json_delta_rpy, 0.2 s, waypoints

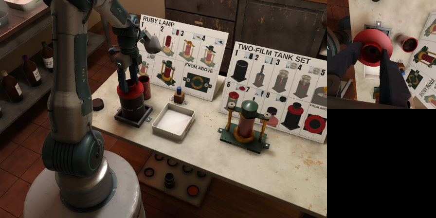R 478 123 171, 0 1 -100, 99 -12 0, 49. Base. Camera -276 -473 945, 61 37 -70, 49 -87 -5

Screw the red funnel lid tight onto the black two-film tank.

{"arm": {"position": {"x": -4.0, "y": -10.0, "z": -1.2}, "rotation": {"roll": -0.4, "pitch": 0.6, "yaw": -23.0}, "grip": 0.43}, "base": {"forward": 0.2, "left": -0.2, "turn_left": 0.0}}
